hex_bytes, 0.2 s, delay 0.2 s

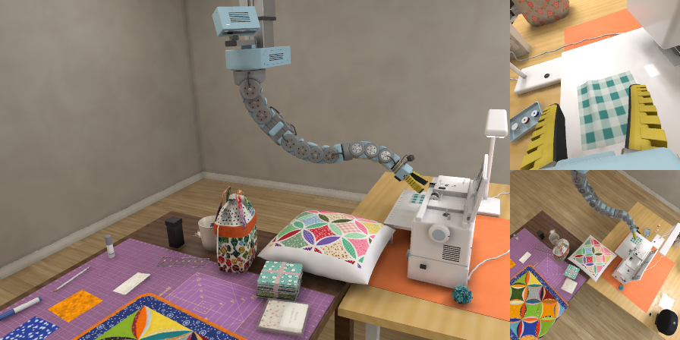R 739 671 1669, 70 57 -43, -53 1 -85, 85. Base. Camera 825, -2 31 95, 100 6 0

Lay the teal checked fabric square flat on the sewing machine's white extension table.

859809762800800800006800800800
